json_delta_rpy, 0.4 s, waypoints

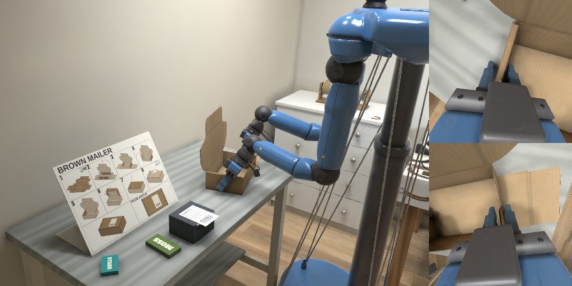R 493 -77 875, 38 5 -92, 11 -99 -1, 22. L 490 176 828, 46 29 -84, 22 -95 -21, 30. Base. Camera -23 1484 1590, 36 -85 -38, -92 -40 3

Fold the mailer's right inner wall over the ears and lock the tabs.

{"right": {"position": {"x": 16.4, "y": -68.2, "z": 40.6}, "rotation": {"roll": 2.6, "pitch": 14.7, "yaw": 1.7}}, "left": {"position": {"x": 2.4, "y": 0.3, "z": -16.3}, "rotation": {"roll": 0.7, "pitch": -1.5, "yaw": 0.2}, "grip": 0.27}, "base": {"forward": 0.0, "left": -0.2, "turn_left": 0.0}}
